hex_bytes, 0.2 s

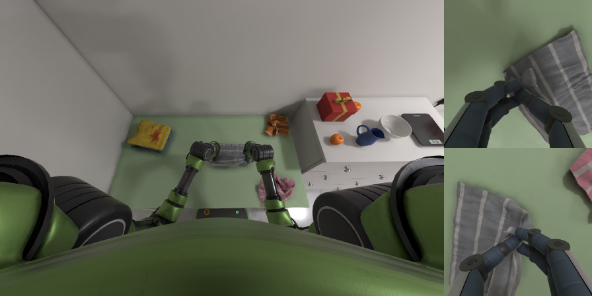R 153 822 330, 0 100 0, 36 0 -93, 0, tips 0 -7 145, 12 5 147, -12 4 146. L -49 814 325, 0 100 0, 61 0 79, 0, tips 0 3 145, 12 -5 147, -12 -1 146. Base. Head 0 64. Camera 1683, 0 90 43, 100 0 0

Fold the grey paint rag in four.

84476C81781280681BFFF80080080080080080080080080087E8B18138057FB7C8FFF800800800800800800800800800800800800800800
